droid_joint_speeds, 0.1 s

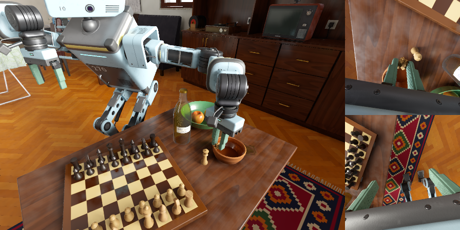R joints 146 1 -85 80 -74 98 -99, 493 70 290, 0 0 -100, 0 -100 0, 110. L joints 24 87 18 76 87 -92 -46, 416 694 134, 1 -1 -100, -51 -86 0, 20. Torso joints 208. Camera 879 707 523, -79 -31 -53, -37 93 0

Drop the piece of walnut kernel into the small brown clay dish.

[0.01, -0.01, 0.01, 0.01, 0.00, 0.00, 0.02, 0.00, -0.67, -0.60, 1.19, 0.04, -0.64, -0.31, -0.46, 0.83, -0.001]
